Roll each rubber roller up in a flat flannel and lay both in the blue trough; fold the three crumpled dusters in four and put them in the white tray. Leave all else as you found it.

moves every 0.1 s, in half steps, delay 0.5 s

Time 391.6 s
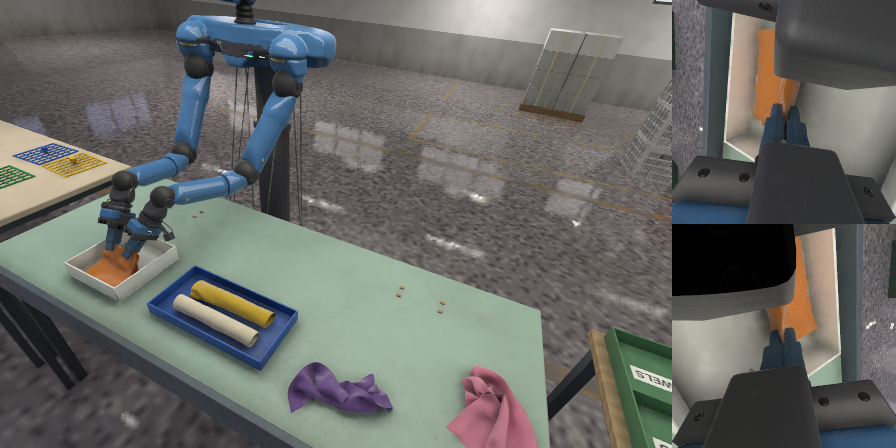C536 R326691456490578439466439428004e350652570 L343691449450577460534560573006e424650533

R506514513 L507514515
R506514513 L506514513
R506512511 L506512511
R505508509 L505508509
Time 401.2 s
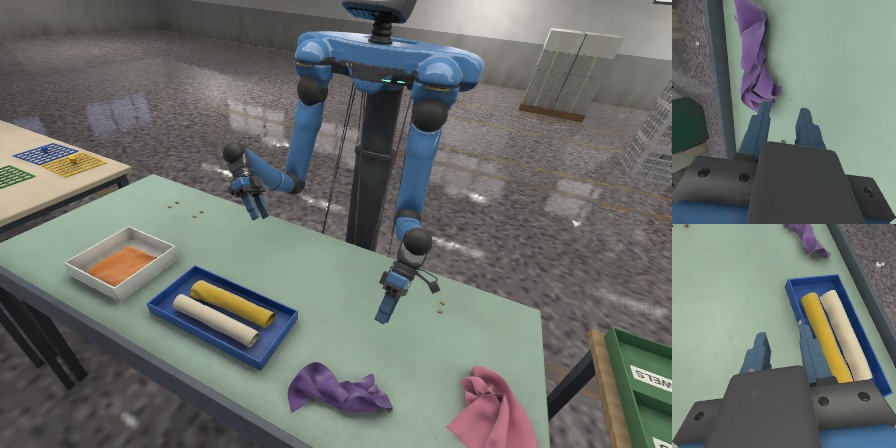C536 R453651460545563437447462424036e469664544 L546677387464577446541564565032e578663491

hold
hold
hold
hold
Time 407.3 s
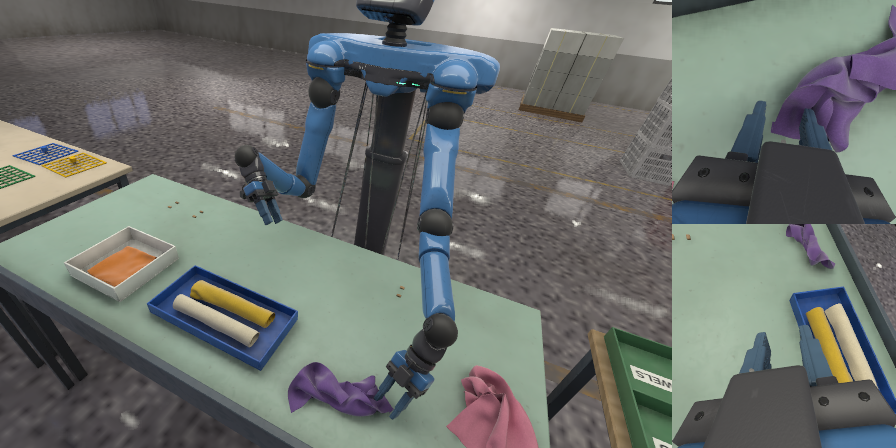C536 R463652456546563437447462424036e479664540 L545701343456583465437500578041e582633441

hold
L499500503499500498493
L497500503500500500486
L497502505500500500500
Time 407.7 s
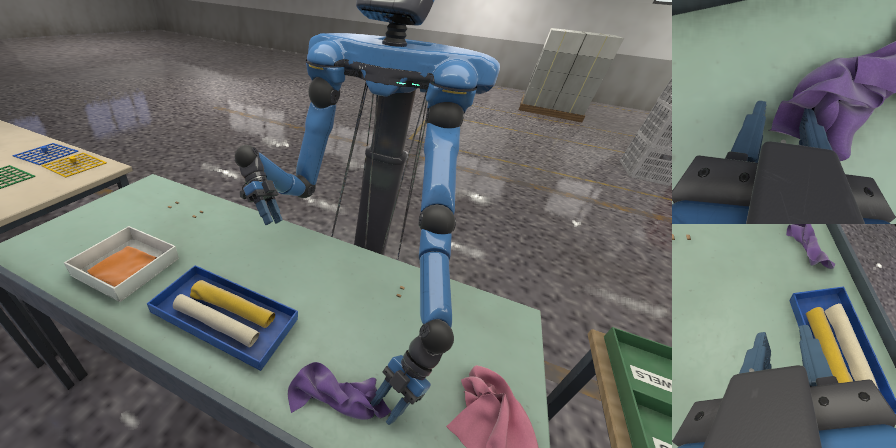C536 R463652456546563437447462424036e479664540 L544704342456583465437500578041e581627437

L499502504500500500479
L499500503
L499500503500500500494
L497500503
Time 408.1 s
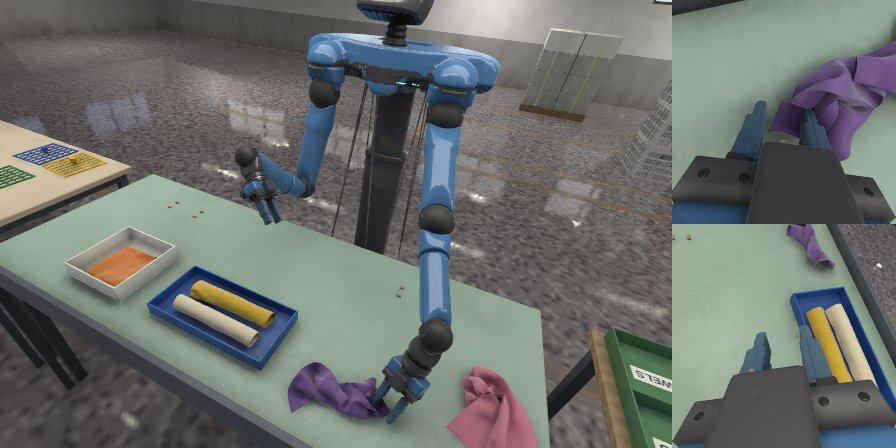C536 R463652456546563437447462424036e479664540 L544704342457583465437500578041e580627437

L497500503500500500495
L497500503
L497500505500500500495
hold
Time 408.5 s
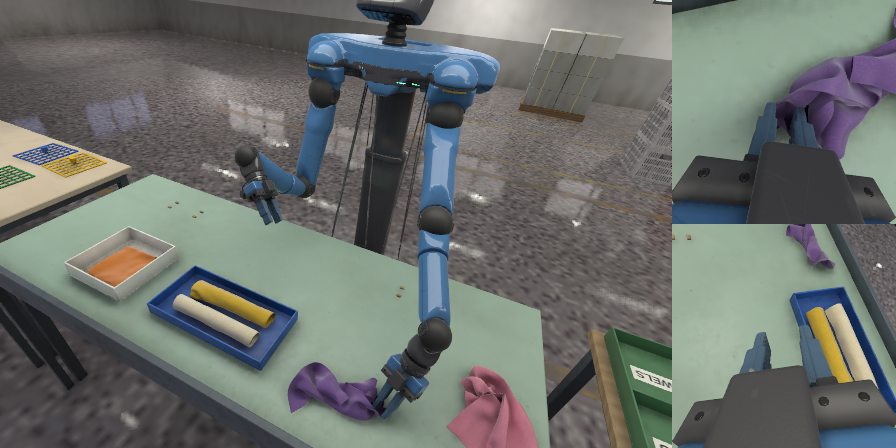C536 R463651456546563437447462424036e479664540 L543704343456583465437500578014e580629438

L499502503
L499500503
L499498504
hold
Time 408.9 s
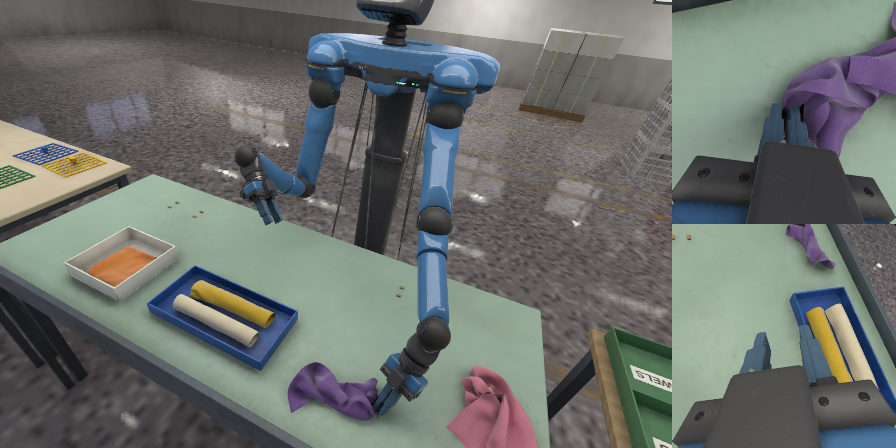C536 R463652456546563437447462424036e479664540 L542704344456583465437500578003e580630439

hold
L501496502
L501492502
L503490503
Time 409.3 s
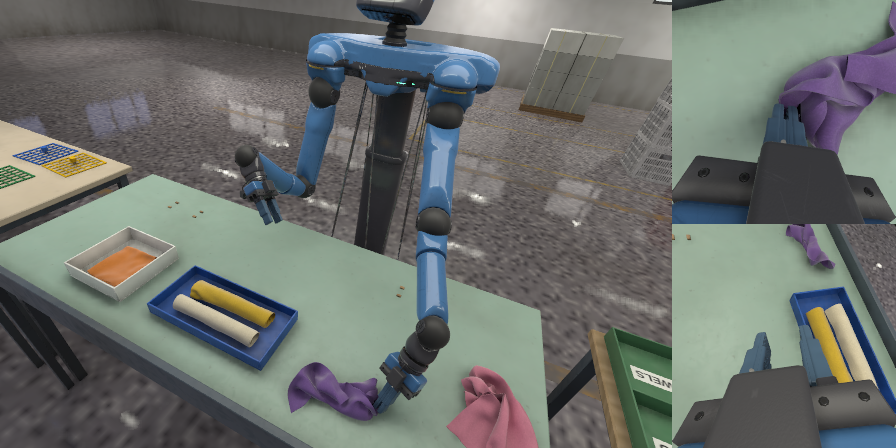C536 R463651456546563437447462424036e479664540 L542704344456583465437500578003e580632440

L503486503
L502478506
L501470510
L501458515
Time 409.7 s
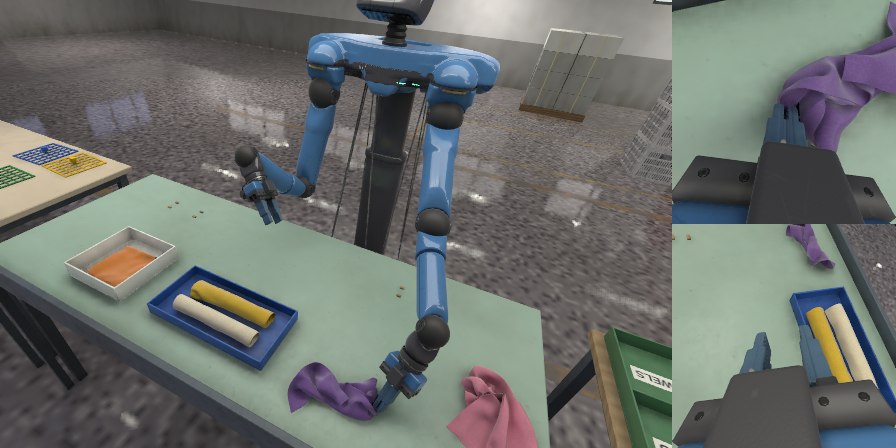C536 R463652456546563437447462424036e479664540 L542703345456583465437500578003e580633441

L500448519
L500444521
L500446519
L501454516
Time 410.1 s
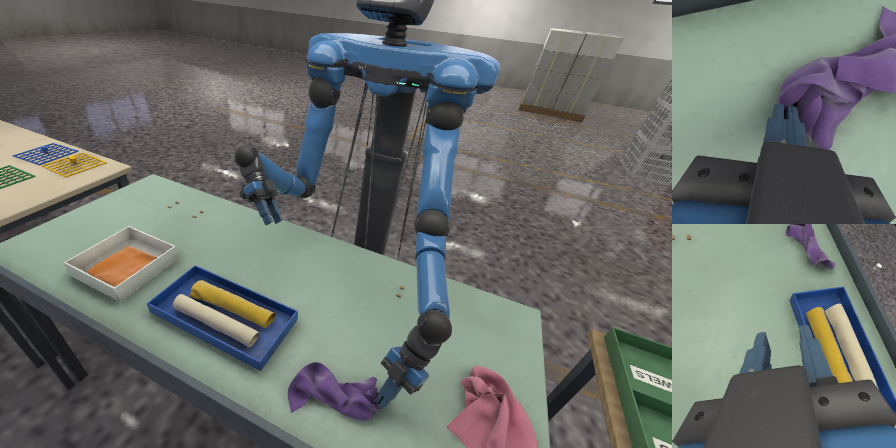C536 R463652456546563437447462424036e479664540 L543700345456583465437500578003e581636444

L500464513
L500480506
hold
hold
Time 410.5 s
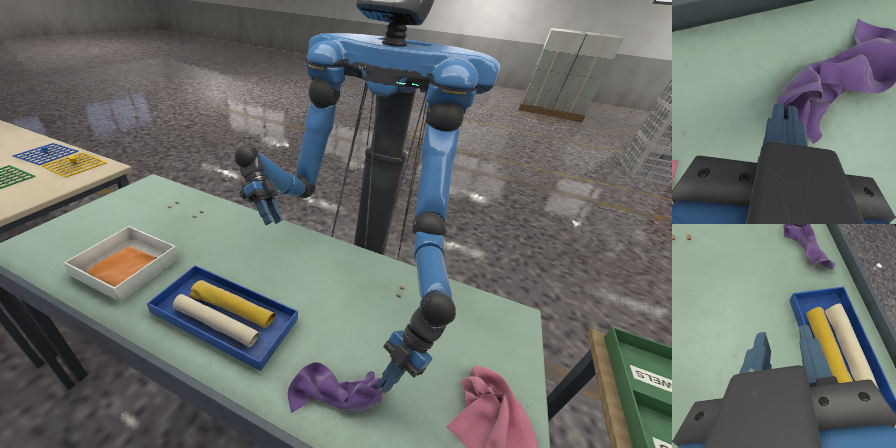C536 R463652456546563437447462424036e479664540 L543688350456583464437500577003e582642449

hold
hold
hold
R500496500 L500496500
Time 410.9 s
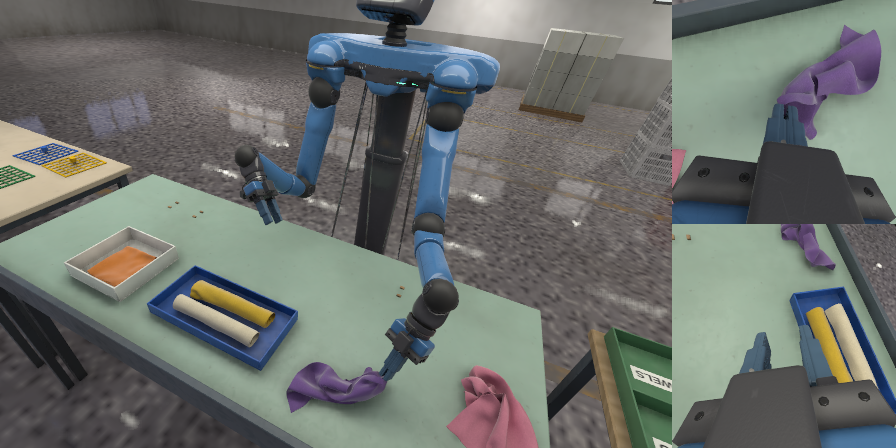C536 R463652456546563437447462424036e479664540 L543682352456583465437500578003e582643451

R500486500e500486500 L500486500e500486500
R500472500e501472502 L500472500e500470500
R501460502e500462500 L501460502e500460500
R501452502e497458497 L501450502e500460500
R501448502e496458495 L501446502e499458498
R500454500e497460499 L500454500e499458498
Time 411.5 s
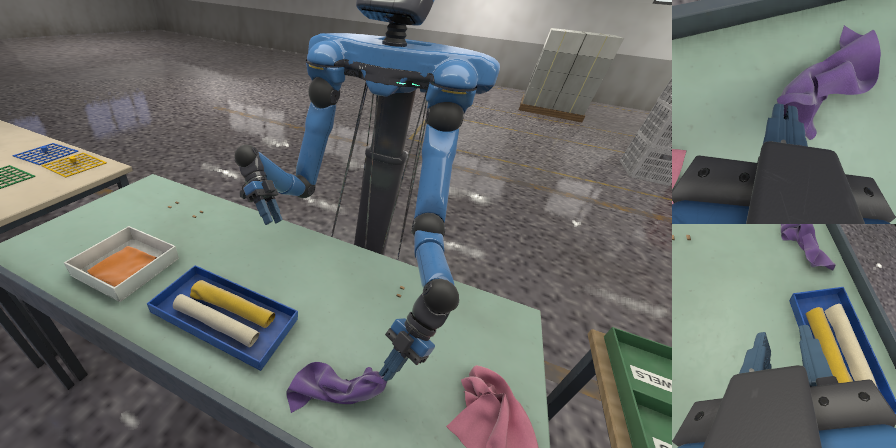C536 R463651456546563437447462424036e478664539 L543682352456583465437500578003e582643451

R500460500e500460500 L500460500e500460500
R500462500e500460500 L500462500e500460500
R500462500e500460500 L500462500e500460500
R500458500e500460500 L500458500e500460500
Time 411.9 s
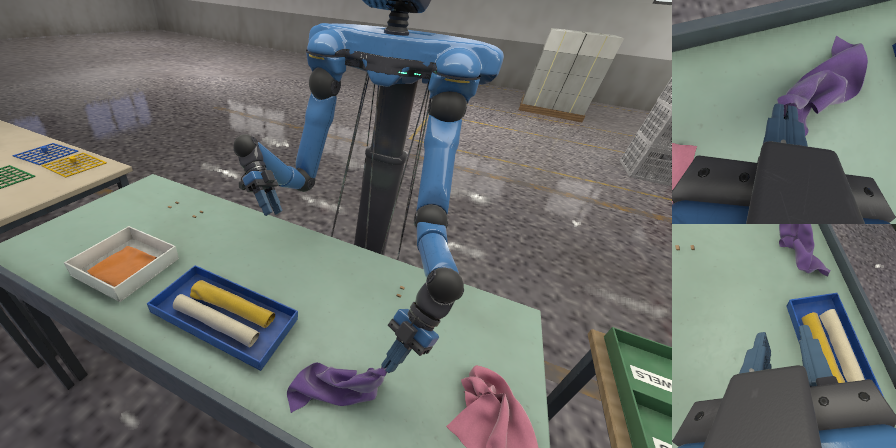C536 R463641456546563437447462424036e478656539 L543671352456583465437500578003e582636451

R500458500e500460500 L501458502e500460500
R500460500e500460500 L501460502e500460500
R500462500e501460502 L500462500e500460500
R501466502e504462505 L500466500e500460500
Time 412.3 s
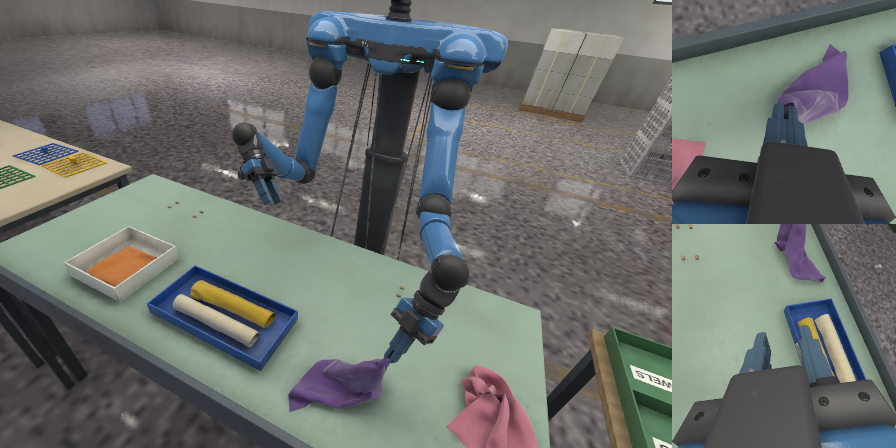C536 R463632456546563437447462424036e478647539 L543663352456583465437500578003e582627451

R501476502e506466506 L500476500e500464500
L501490502
hold
hold
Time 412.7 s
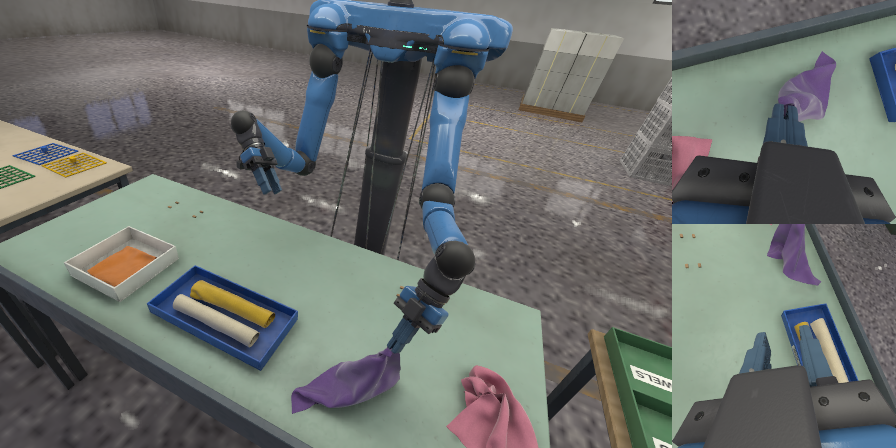C536 R463623456546563437447462424036e478638539 L543654352456583465437500578003e582618451

hold
hold
L500498500
hold
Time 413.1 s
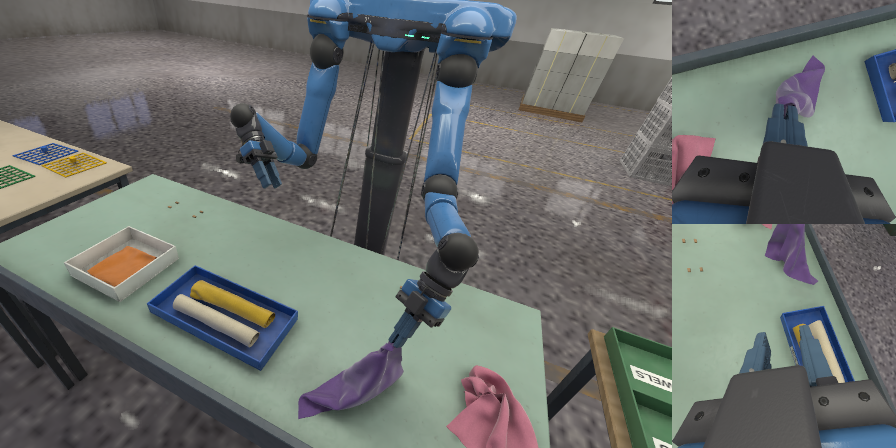C536 R463619456546563437447462424036e479631540 L543650352456583465437500578003e582611451

hold
R500498500
hold
L499496503499500498500
L496482514492504496500
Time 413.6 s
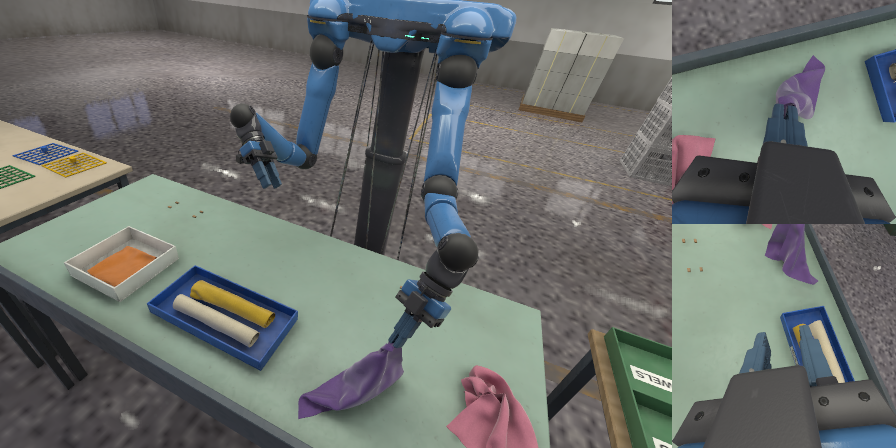C536 R463619456546563437447462424036e479631540 L543650352456583465437500578003e582611451

L492466526486508496500
L488456533484510495500
L486452536481510494500
L486448536479510492500
L485446538479510492500
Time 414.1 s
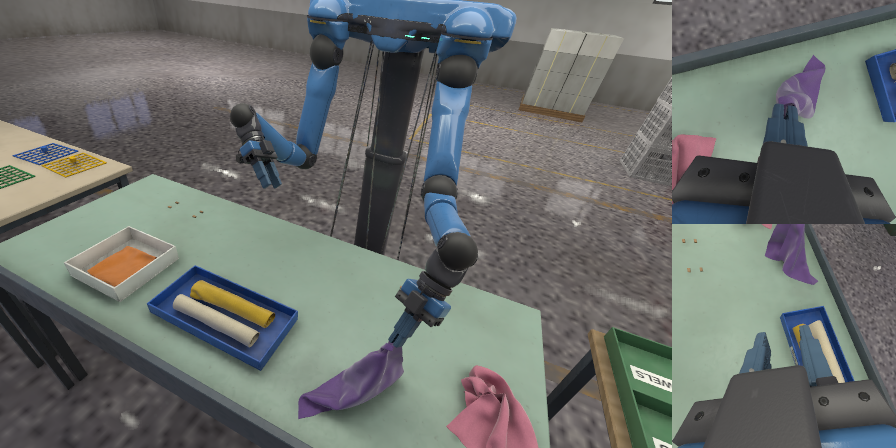C536 R463619456546563437447462424036e479631540 L543649352457583465437500578003e582611451

L484444541479512492500
L485444543478512490500
L483444545478512490500
L481446546480512490500
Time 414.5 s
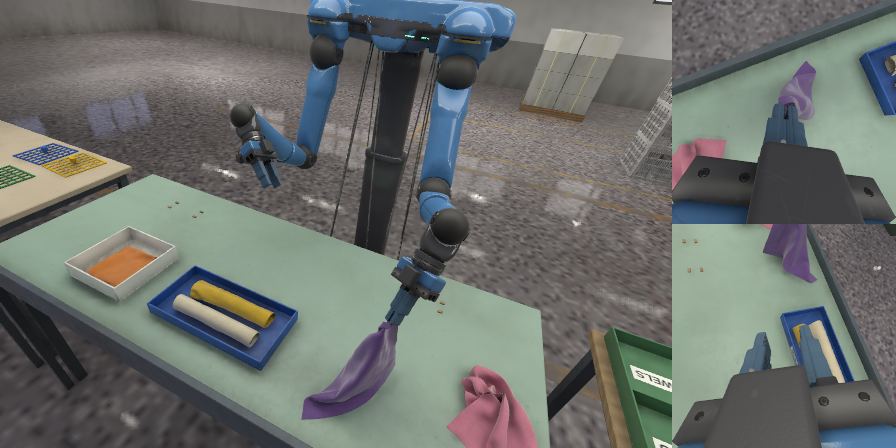C536 R463619456546563437447462424036e479631540 L540639360458579456443515581003e581617459

L482450548480514490500
R500500500 L480452549482514489500
R503506501499500498500 L479456551484514490500
R503514501498498494500 L476458556484516490500
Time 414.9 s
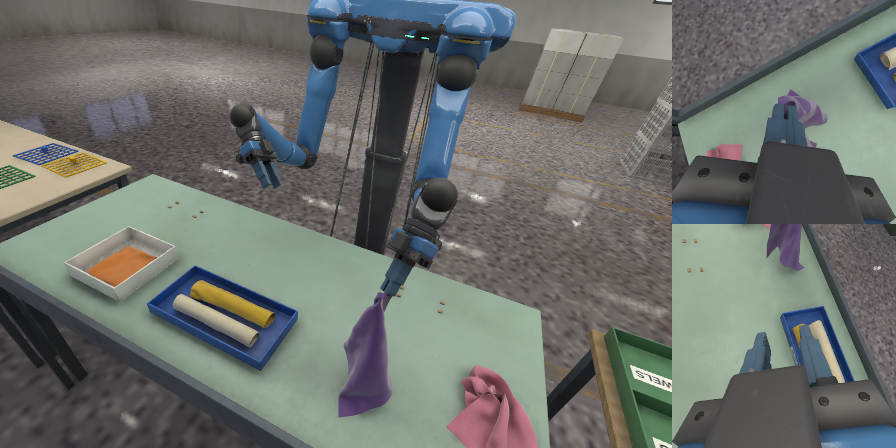C536 R463619456546563437447462424036e479631540 L537627369459574446452533581003e580622467

R503524503495498491500 L476458561481518487500
R505534503494498487500 L473456566481520487500
R508544506493496484500 L470458571482520485500
R508548506492494482500 L469458573482520485500
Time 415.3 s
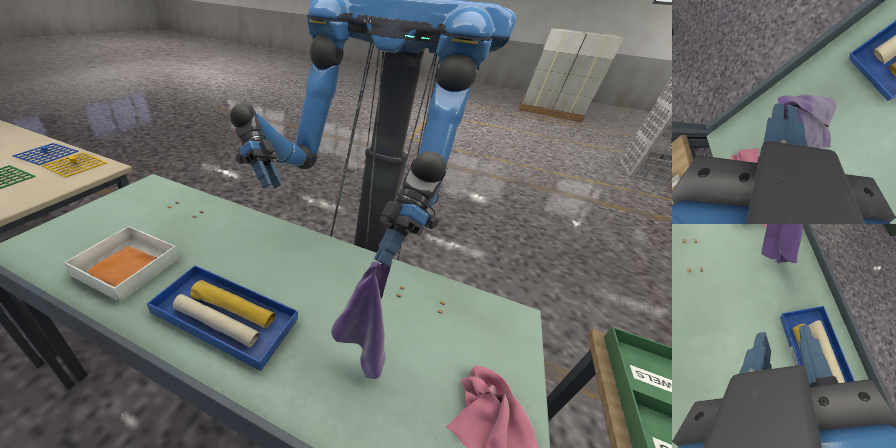C536 R463619456546563437447462424036e479631540 L533617379459569440462547580003e578625473

R510552505491494480500 L469460573482520485500
R509556503491494478500 L471462573482520485500
R508556506491494478500 L472462568482520485500
R508554506491496480500 L473466566482518485500
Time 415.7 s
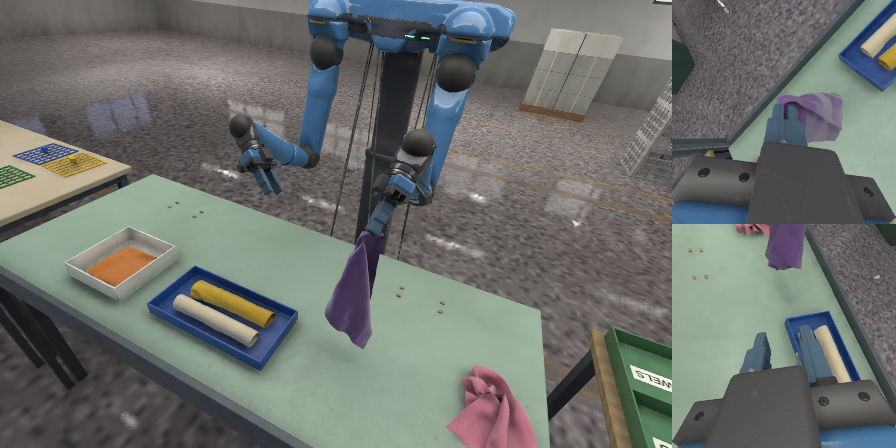C536 R464625456551557436446463424036e481632543 L528607392457564437477560577003e577627479

R508550506492496482500 L476470561485516486500
R508544504493496484500 L477472554486514488500
R506536504494496487500 L481476544489512491500
R505528503495498491500 L486482534491508492500
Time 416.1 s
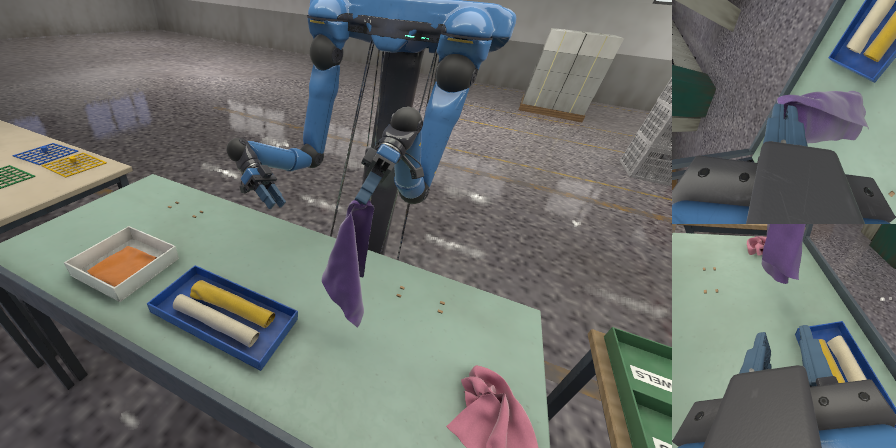C536 R466638457563542435444468424036e485634548 L520597410455560434499573568003e573628484

R503514501 L491490518
L497496505
R500500500500500500500
hold
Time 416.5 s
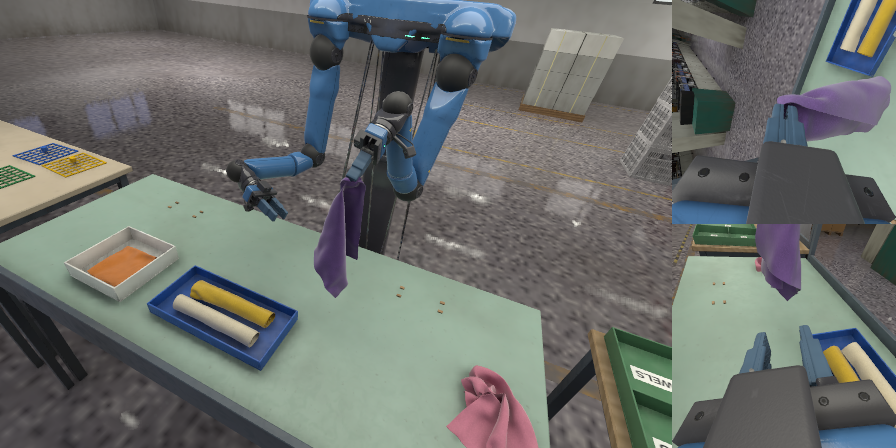C536 R468649459570529435442471424036e486634549 L515591423453557433514580558003e569628488

hold
R500498500
hold
hold
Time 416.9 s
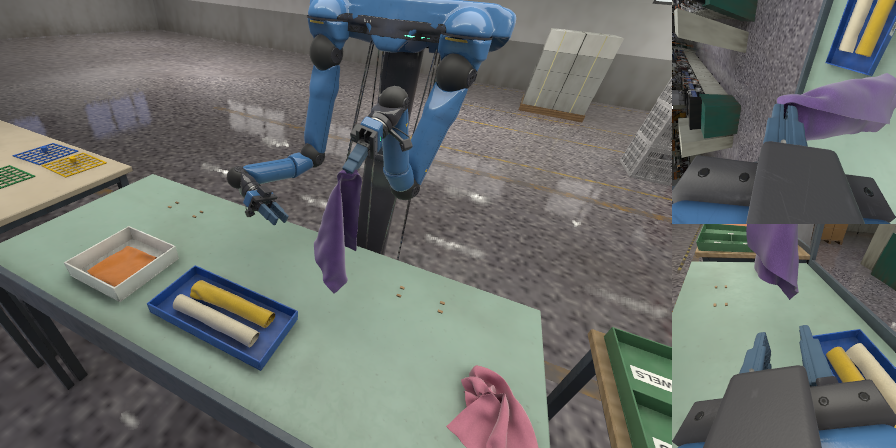C536 R468651459572525435441471424036e486634550 L513589427453556432517581556003e567628489

R498498501
hold
hold
hold
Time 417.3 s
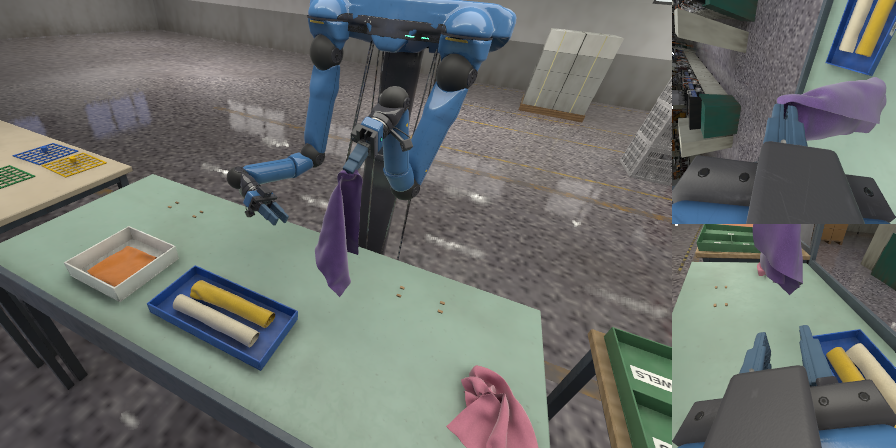C536 R468651459572525435441471424036e486634550 L514589427453556432517581556003e567628489

hold
hold
hold
hold
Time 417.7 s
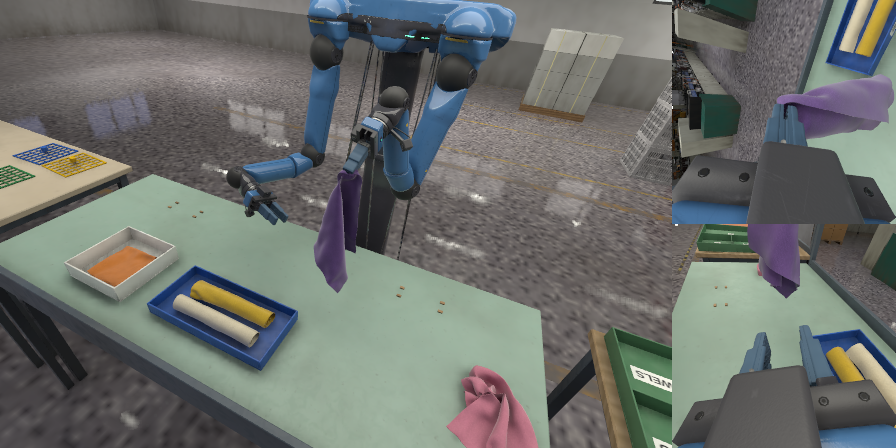C536 R468651459572525435441471424036e486634549 L514589427453556432517581556003e567628489

hold
hold
hold
hold
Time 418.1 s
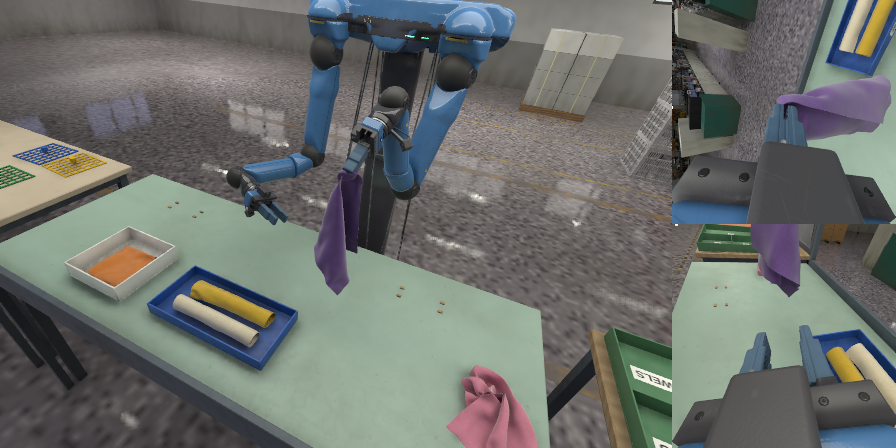C536 R468651459572525435441471424036e486634549 L514589427453556432517581556003e567628489

hold
hold
hold
hold
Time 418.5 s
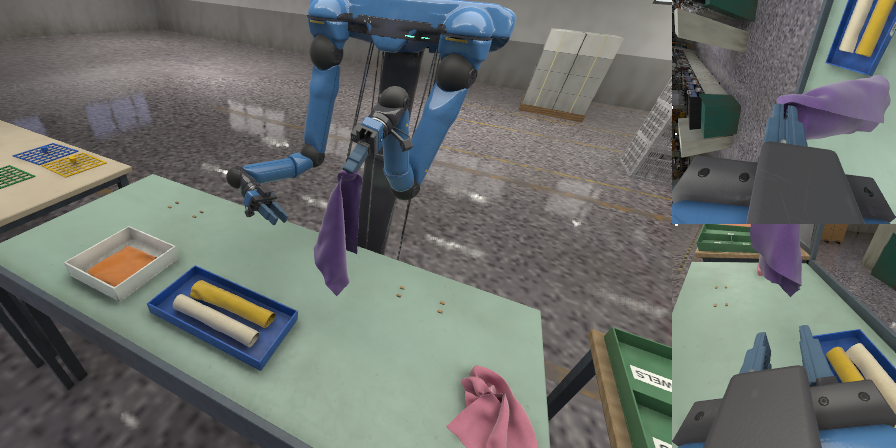C536 R468651459572525435441471424036e486634549 L514589427453556432517581556003e567628489

hold
hold
hold
hold
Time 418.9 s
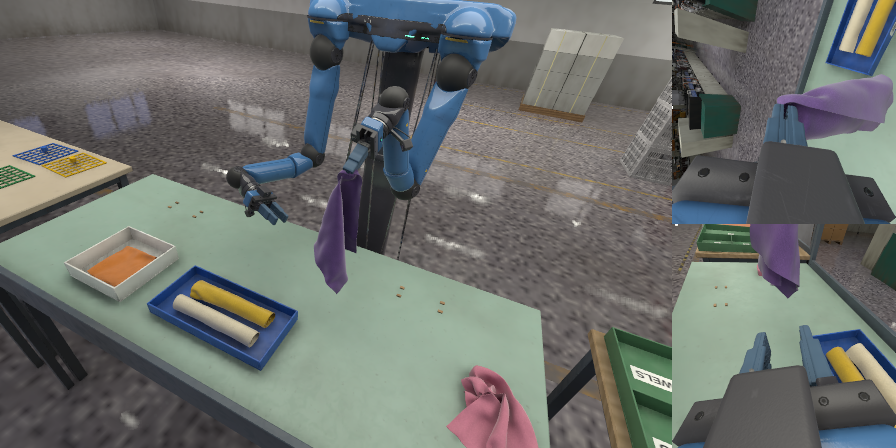C536 R468651459572525435441471424036e486634549 L514589427453556432517581556003e567628489

hold
hold
hold
hold
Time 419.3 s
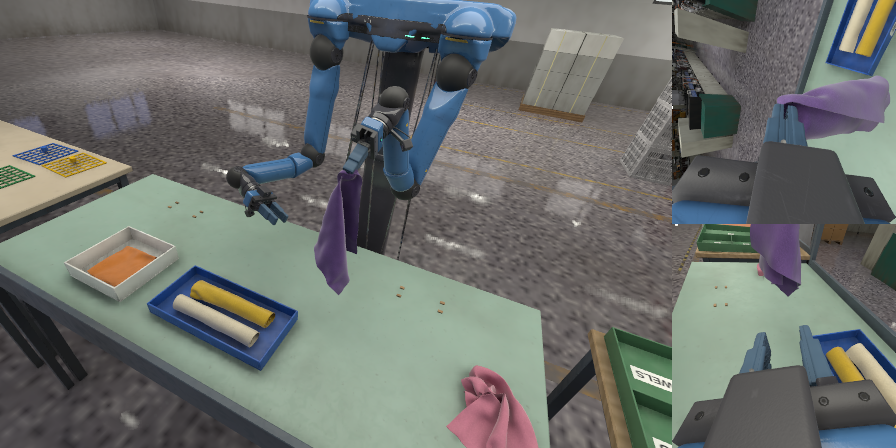C536 R468651459572525435441471424036e486634549 L514589427453556432517581556003e567628489

hold
hold
hold
R508502498507506502500 L492500496
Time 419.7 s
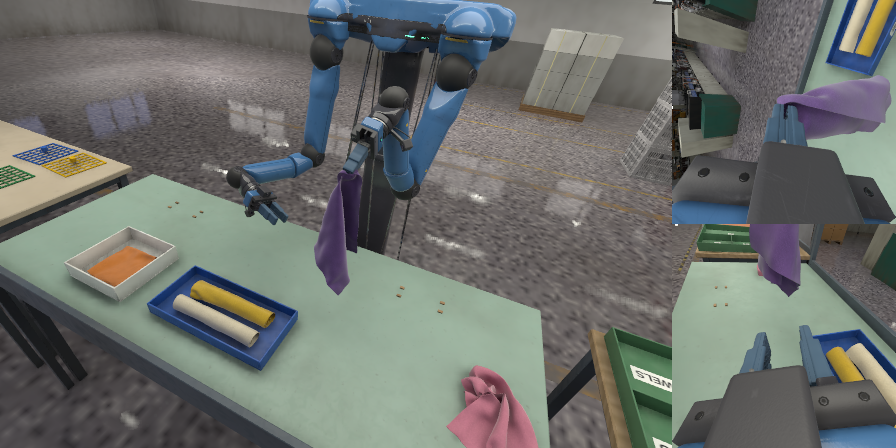C536 R468651459572525435441471424036e486634549 L514589427453556432517581556003e567628489

R515504495515514501500 L484500490
R519504494520518502500 L481498487
R518504492520520504500 L479498488
R520504491520524504500 L477500487
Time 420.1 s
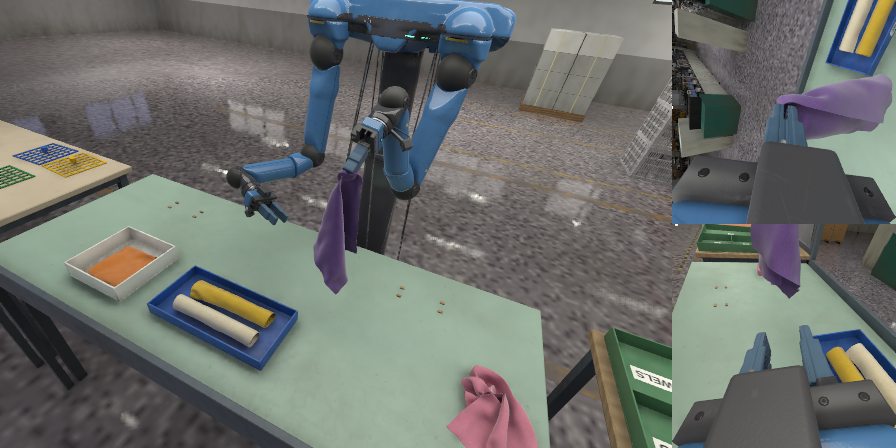C536 R468651459572525435441471424036e486634549 L514589427453556432517581556003e567628489

R521504493520528502500 L475500487
R521504493517530501500 L474500485
R520504491517530501500 L474500485
R522502491515532501500 L474498485
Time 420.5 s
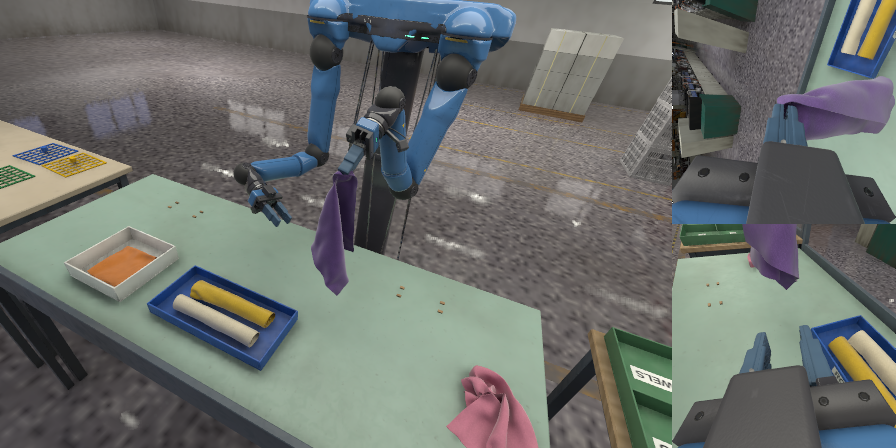C536 R471652458564534431434479428036e490634553 L510589424453556432517581556003e565627488

R522502491511534501500 L474498485
R522502491508532499500 L474500485
R522500491506530498500 L475500487
R522500489504530499500 L475500489
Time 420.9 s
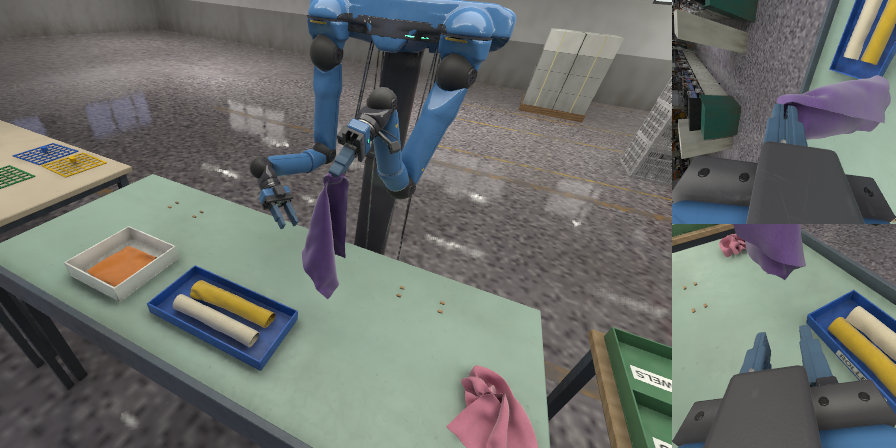C536 R475653456550545426422487439036e497634560 L505589421453557432517581556003e562626486

R521500487499528498497 L476498491
R520498485497524499497 L477498493
R522498484496524499497 L477500493
R522496478493524498497 L477500493
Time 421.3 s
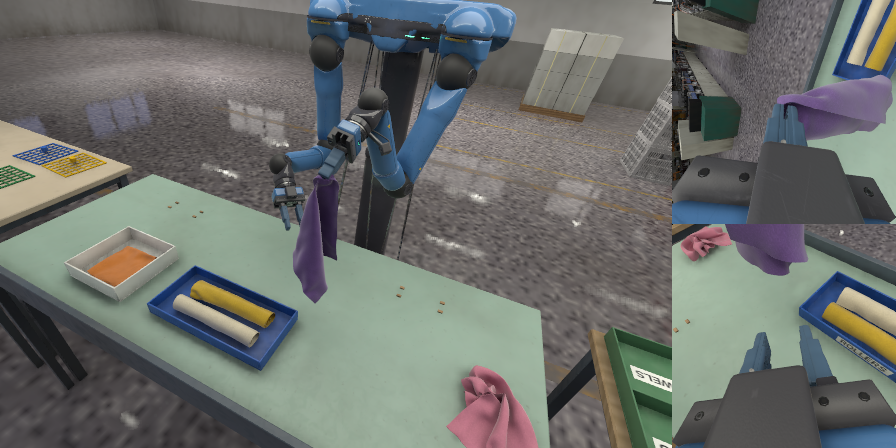C536 R480654453529553420408492462036e501633569 L499589418453556432517581556003e559624484

R521494474492522496500 L477498495
R520492472491520497500 L477498495
R520492470489520497500 L477500495
R521490468489520497500 L477500495
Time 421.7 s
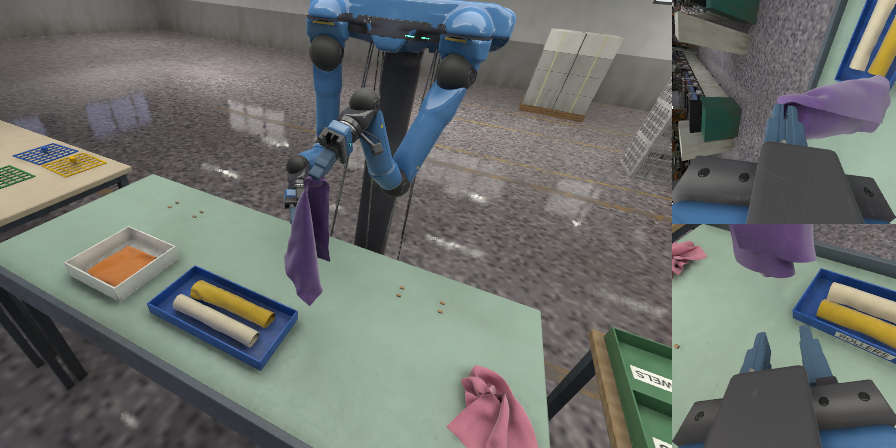C536 R485654450512553416402492482036e500632576 L493589415453556432517581556003e556622483

R521490468489518497500 L479498494
R519490467488516495500 L480500496
R515492470488516495500 L480500498
R514490472489514497500 L482498497
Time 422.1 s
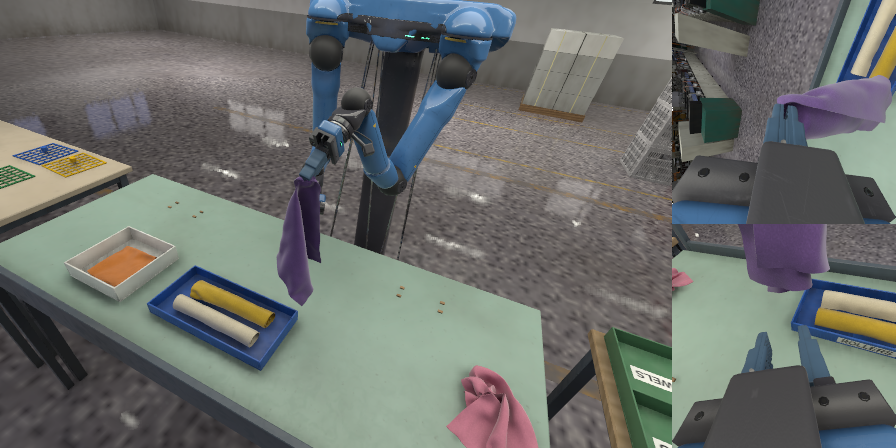C536 R490652444498547412400494499033e496632576 L488589414453556432517581556003e554621482

R515492476489510499500 L484498497
R512492479491510499500 L487500498
R510494484493508498500 L489500499
R506496492
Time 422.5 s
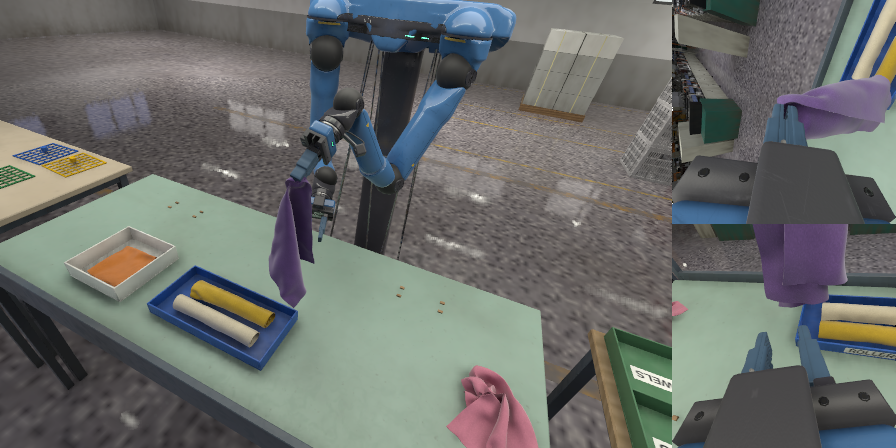C536 R494650437487539409401497513033e493633571 L483589413453556432517581556003e551619481

hold
hold
hold
hold
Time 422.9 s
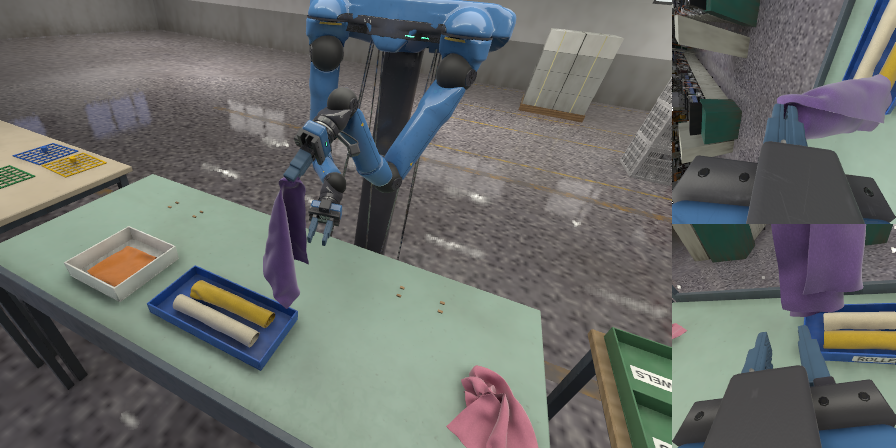C536 R497649432480532408402499521033e492634565 L480589412453556432517581556003e549618481

R500500500
hold
hold
hold
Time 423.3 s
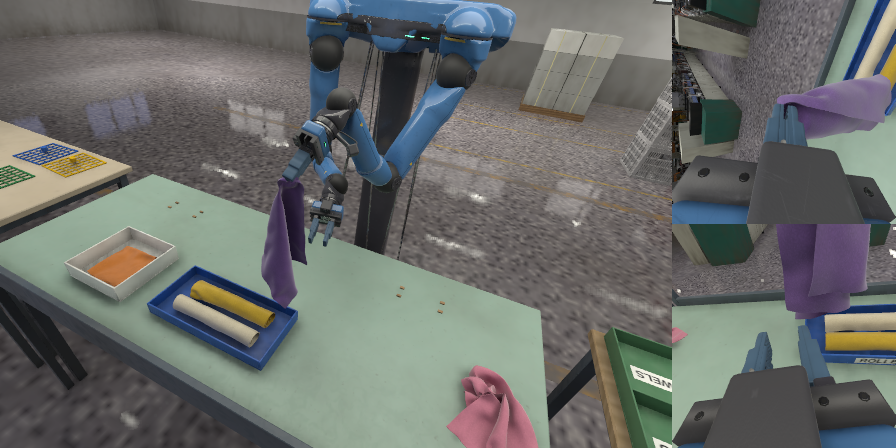C536 R497648431479531407402500522033e492634563 L479589412453556432517581556003e549618481

hold
hold
hold
hold
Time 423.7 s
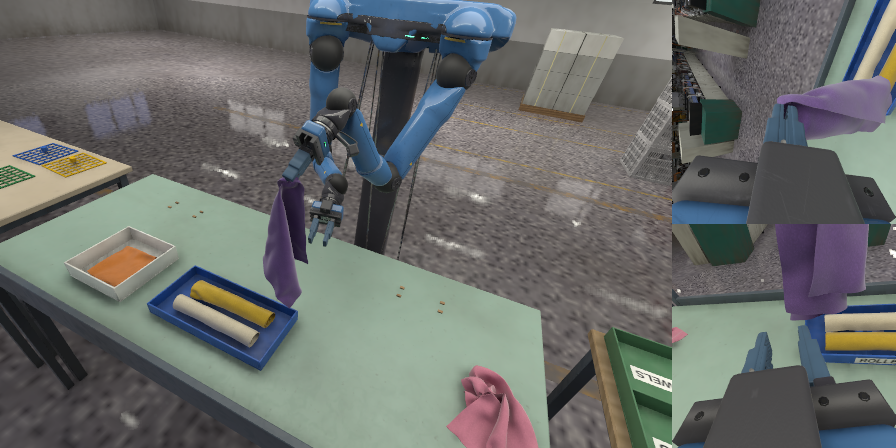C536 R497648431479531407402500522033e493634564 L479589412453556432517581556003e549618481

hold
hold
hold
hold
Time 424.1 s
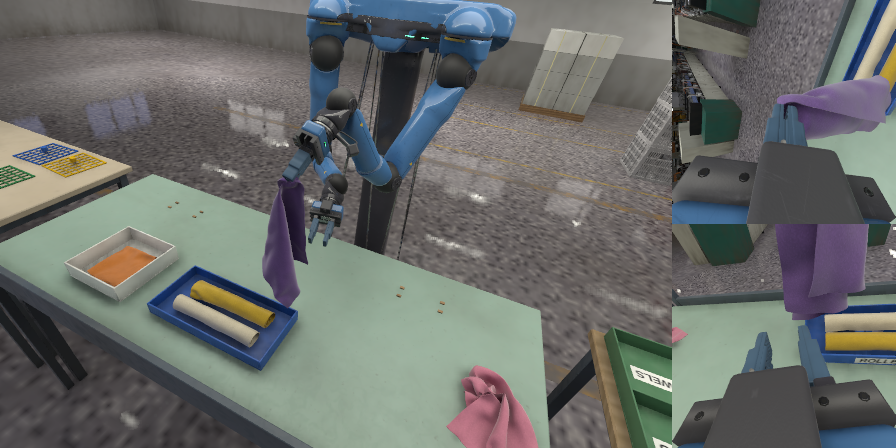C536 R497648431479531407402500522033e492634564 L479589412453556432517581556003e549618481

hold
hold
hold
hold
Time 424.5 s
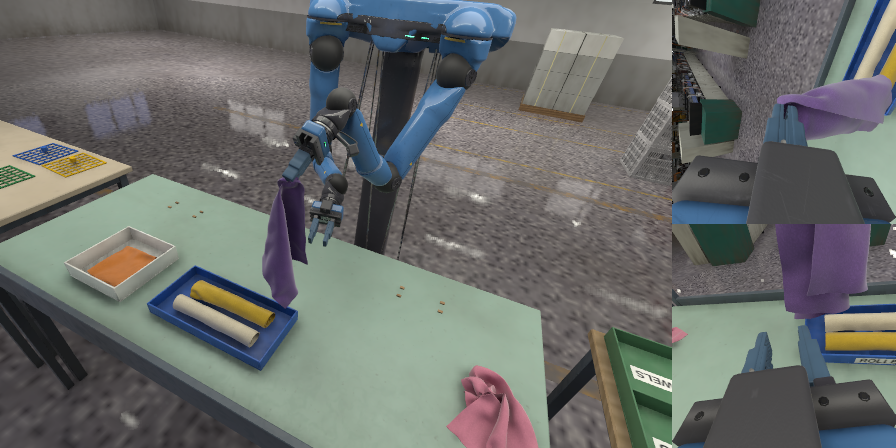C536 R497648431479531407402500522033e492634564 L479589412453556432517581556003e549618481

hold
hold
hold
hold
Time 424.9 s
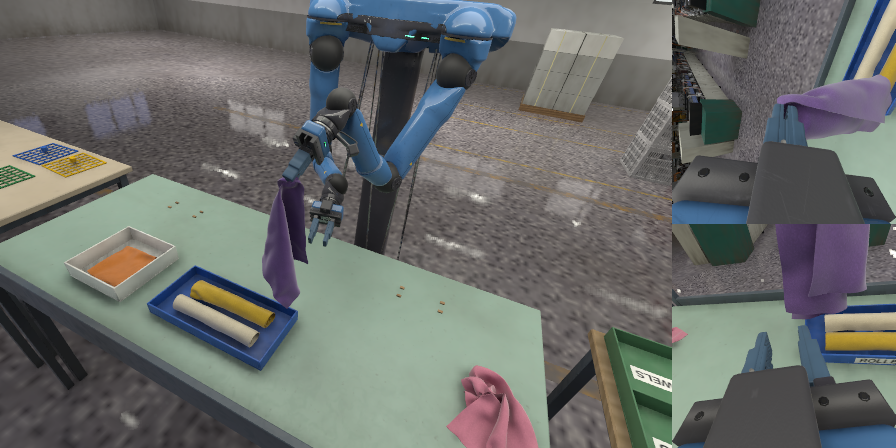C536 R497648431479531407402500522033e492634564 L479589412453556432517581556003e549618481

hold
hold
hold
hold
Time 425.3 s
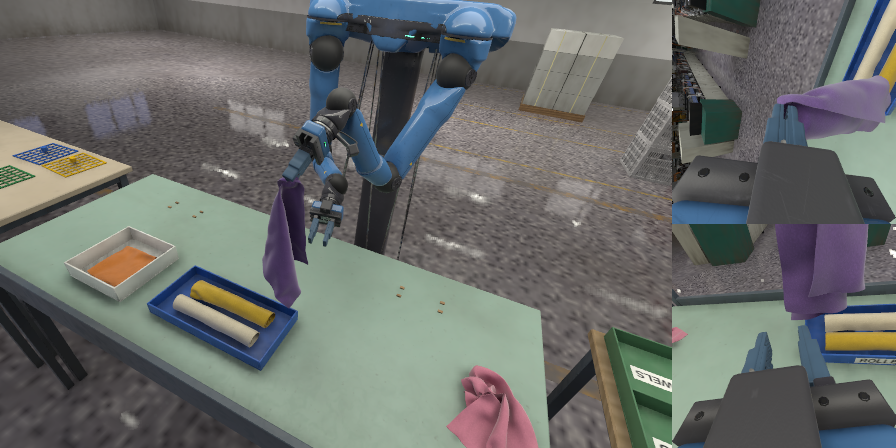C536 R497648431479531407402500522033e492634564 L479589412453556432517581556003e549618481

R495500485496502499500
R488500468492504501497
R484502457490506503500
R483504455490506503500 L499500498
R485502454490504503500
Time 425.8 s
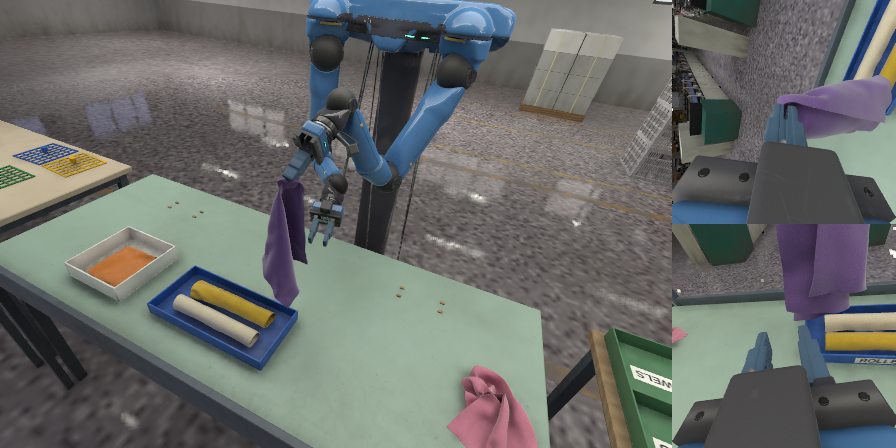C536 R497648431479531407402500522033e492634564 L479589412453556432517581556003e549618481

R486502458492504502500
R487502466494504502500
R488502470496502501500
R489504474498502501500
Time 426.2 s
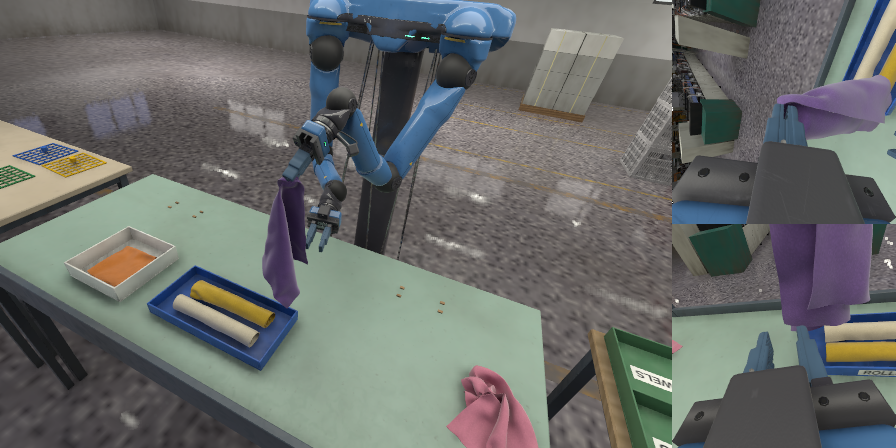C536 R495649424475525406403500525030e494634558 L479589412453556432517581556003e549618481

R492504475498502501500
R493504477498500501500
R493500484497500499500
R496500493
